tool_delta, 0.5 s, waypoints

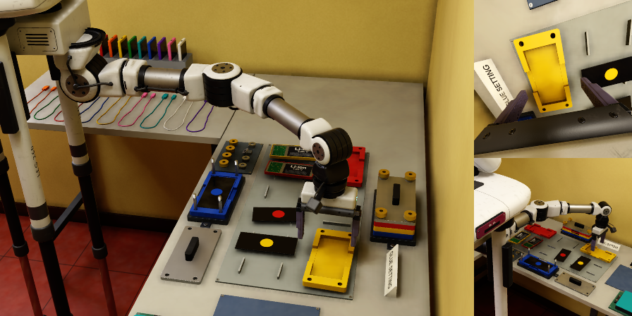R 163 859 1104, -1 100 0, -96 -1 27, 104. Base. Camera 929, -2 51 86, 100 4 0

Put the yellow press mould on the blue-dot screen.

R506489548501500500500 B500500500
